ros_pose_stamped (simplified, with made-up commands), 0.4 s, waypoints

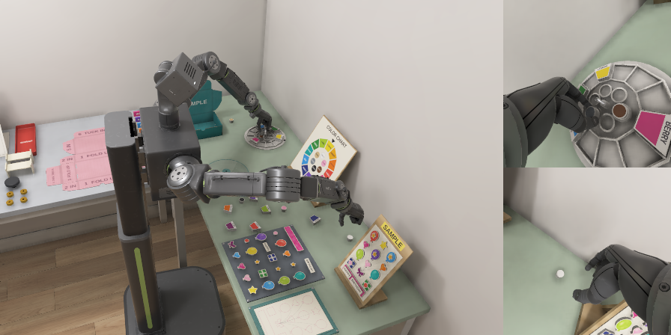R 633 -267 122, 0 0 -100, 100 -1 0, 26, tips 13 12 104, 13 66 105, 5 36 63, -8 33 56, -18 33 50. L 548 487 24, -4 0 -100, -100 -2 4, 10, tips 13 -22 104, 13 -51 105, 5 -38 53, -9 -35 47, -18 -35 43. Base. Camera -49 -1219 1265, 24 74 -64, 96 -27 5
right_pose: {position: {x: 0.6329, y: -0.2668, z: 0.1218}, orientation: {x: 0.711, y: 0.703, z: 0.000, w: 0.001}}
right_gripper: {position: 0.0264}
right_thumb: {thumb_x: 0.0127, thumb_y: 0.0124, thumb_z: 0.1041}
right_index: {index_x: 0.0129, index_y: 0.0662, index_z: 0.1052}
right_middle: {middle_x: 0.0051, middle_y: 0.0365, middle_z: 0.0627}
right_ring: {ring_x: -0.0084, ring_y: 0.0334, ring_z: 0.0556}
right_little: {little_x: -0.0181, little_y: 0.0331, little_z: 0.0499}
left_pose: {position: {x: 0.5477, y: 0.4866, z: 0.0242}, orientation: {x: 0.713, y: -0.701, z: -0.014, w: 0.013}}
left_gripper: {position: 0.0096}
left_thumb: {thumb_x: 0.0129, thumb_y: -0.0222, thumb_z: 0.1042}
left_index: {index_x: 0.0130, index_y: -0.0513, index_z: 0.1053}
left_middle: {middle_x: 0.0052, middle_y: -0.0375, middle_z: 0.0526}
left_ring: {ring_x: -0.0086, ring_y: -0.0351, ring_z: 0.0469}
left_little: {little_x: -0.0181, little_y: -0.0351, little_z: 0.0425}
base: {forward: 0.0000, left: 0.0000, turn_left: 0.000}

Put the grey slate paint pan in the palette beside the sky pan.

right_pose: {position: {x: 0.6324, y: -0.2670, z: 0.1218}, orientation: {x: 0.707, y: 0.707, z: 0.000, w: -0.001}}
right_gripper: {position: 0.0267}
right_thumb: {thumb_x: 0.0128, thumb_y: 0.0121, thumb_z: 0.1041}
right_index: {index_x: 0.0129, index_y: 0.0664, index_z: 0.1052}
right_middle: {middle_x: 0.0055, middle_y: 0.0361, middle_z: 0.0630}
right_ring: {ring_x: -0.0085, ring_y: 0.0333, ring_z: 0.0556}
right_little: {little_x: -0.0179, little_y: 0.0332, little_z: 0.0499}
left_pose: {position: {x: 0.5477, y: 0.4868, z: 0.0207}, orientation: {x: 0.740, y: -0.672, z: -0.016, w: 0.011}}
left_gripper: {position: 0.0000}
left_thumb: {thumb_x: 0.0142, thumb_y: -0.0348, thumb_z: 0.1009}
left_index: {index_x: 0.0148, index_y: -0.0397, index_z: 0.1013}
left_middle: {middle_x: 0.0051, middle_y: -0.0375, middle_z: 0.0525}
left_ring: {ring_x: -0.0079, ring_y: -0.0345, ring_z: 0.0475}
left_little: {little_x: -0.0175, little_y: -0.0342, little_z: 0.0434}
base: {forward: -0.0005, left: 0.0001, turn_left: 0.000}
